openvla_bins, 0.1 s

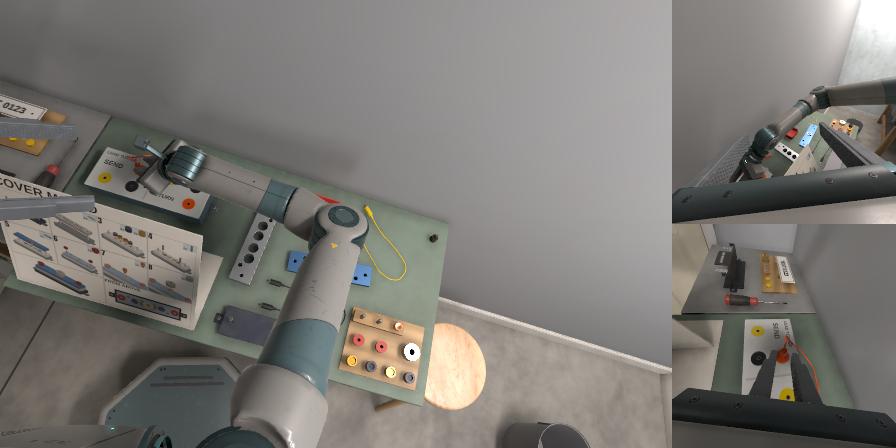R -483 -145 950, -71 -11 69, 49 -79 38, 26. L -379 -84 548, 75 -10 65, 45 80 -39, 128. Base. Camera 983, 18 -38 -91

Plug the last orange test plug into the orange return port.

141 126 119 125 146 116 55 128 128 128 128 128 128 255 128 128 128
